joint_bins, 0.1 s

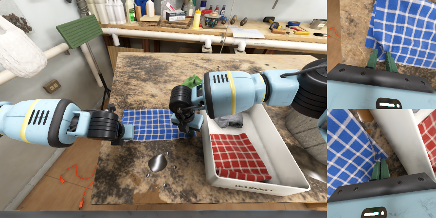R joints 120 18 -112 99 -93 86 -71, 474 -119 22, 3 -31 -95, -49 -83 26, 2. L joints 112 42 -107 126 53 -75 93, 461 161 16, 40 0 -91, 2 -100 1, 23. Torso joints 424. Base. Head 0 47. Camera 184 0 482, 68 0 -73, 0 -100 0

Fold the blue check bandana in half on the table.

128 128 128 128 128 128 128 0 128 128 128 128 128 128 128 111 128 128 128 128 128 128
